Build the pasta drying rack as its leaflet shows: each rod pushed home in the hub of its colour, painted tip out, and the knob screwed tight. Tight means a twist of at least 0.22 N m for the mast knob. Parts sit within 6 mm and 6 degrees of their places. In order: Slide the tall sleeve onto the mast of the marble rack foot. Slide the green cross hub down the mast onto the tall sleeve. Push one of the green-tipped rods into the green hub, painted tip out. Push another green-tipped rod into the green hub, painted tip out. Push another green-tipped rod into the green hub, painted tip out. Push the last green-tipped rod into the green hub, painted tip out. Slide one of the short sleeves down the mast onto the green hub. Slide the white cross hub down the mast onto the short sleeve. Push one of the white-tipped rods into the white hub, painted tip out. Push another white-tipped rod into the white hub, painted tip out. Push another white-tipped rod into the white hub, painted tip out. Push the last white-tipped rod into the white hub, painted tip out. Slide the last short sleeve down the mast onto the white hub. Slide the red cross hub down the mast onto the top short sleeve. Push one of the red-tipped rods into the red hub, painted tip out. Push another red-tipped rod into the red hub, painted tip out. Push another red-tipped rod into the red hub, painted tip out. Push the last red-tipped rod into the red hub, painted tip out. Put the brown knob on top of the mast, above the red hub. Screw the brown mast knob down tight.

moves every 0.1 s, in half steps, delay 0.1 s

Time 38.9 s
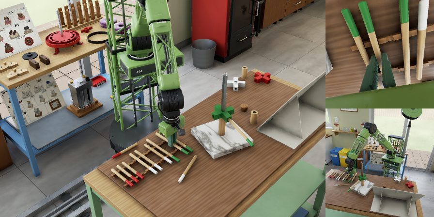C536 R500787575499600499429499430011e484639652

R516412482500496500500
R530398472500494500500
R542394468502490501500
R551394466502488501500
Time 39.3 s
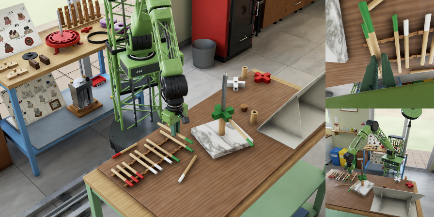C536 R505767570499600499432499427011e484633658

R556394470500486500500
R563396475500484500500
R568400478501484498500
R575404485501482498500
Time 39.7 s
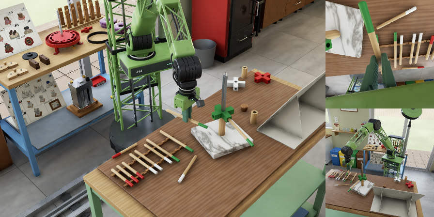C536 R520741564500600500441500419011e491629664

R577404492500480500500
R584408501500478500500
R587414506500478500500
R590418513500476500500
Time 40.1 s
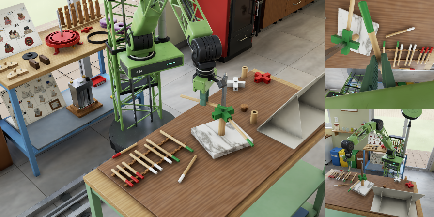C536 R537721563499600500455500411011e498627668

R597424519500474500500
R602436530500470500500
R604448537501468498500
R608460544501468498500
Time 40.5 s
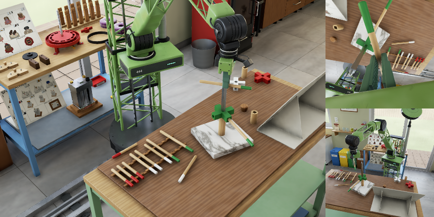C536 R559706569500600500475500403011e509627672

R610476549500466500500
R610498555500464500500
R605518558500464500500
R596542561500464500500
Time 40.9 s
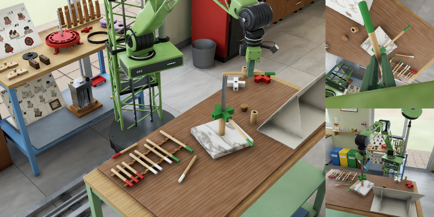C536 R582705581499600499502499400011e521628678

R585562560501466498500
R569578559501468498500
R554590558500470500500
R537602554500474500500
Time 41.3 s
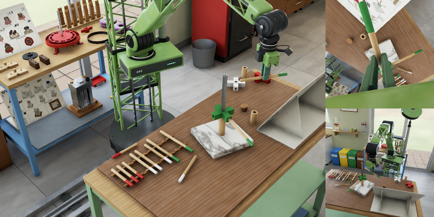C536 R598721594500600499526499403011e530629683

R517610550501476498500
R493610540501480498500
R477606532500484500500
R465590518500488500500
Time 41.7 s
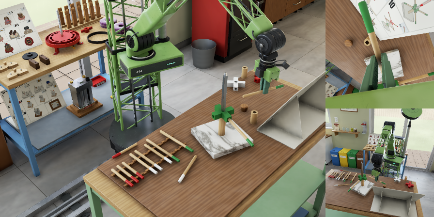C536 R599742602500600500540499408011e533630684

R458568505
R463542498500498500500
R476524496
R489510496
